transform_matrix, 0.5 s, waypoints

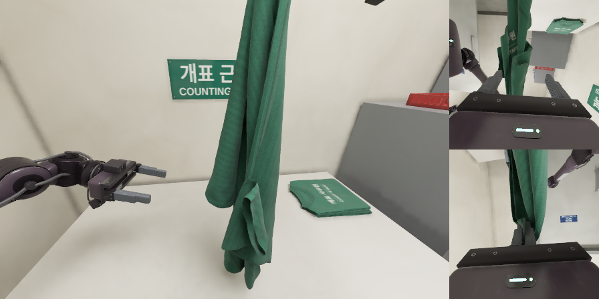R 464 -48 794, -9 91 -41, -99 -11 -2, 4. L 465 206 403, 5 -97 -22, 100 6 -1, 93. Base. Head 3 24. Camera 148 7 650, 91 5 -41, 5 -100 0
right matrix: 0.058 -0.994 -0.093 0.464 -0.404 -0.108 0.908 -0.048 -0.913 -0.015 -0.408 0.794; gripper: 0.004
left matrix: -0.018 0.998 0.053 0.465 0.218 0.055 -0.974 0.206 -0.976 -0.006 -0.218 0.403; gripper: 0.093
base: 0.000 0.000 0.000
head: 0.054 0.418

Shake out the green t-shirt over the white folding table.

right matrix: 0.134 -0.955 -0.266 0.446 -0.418 -0.297 0.858 -0.054 -0.899 -0.004 -0.439 0.783; gripper: 0.006
left matrix: 0.008 1.000 -0.030 0.454 0.178 -0.031 -0.984 0.198 -0.984 0.002 -0.178 0.397; gripper: 0.088
head: 0.052 0.420
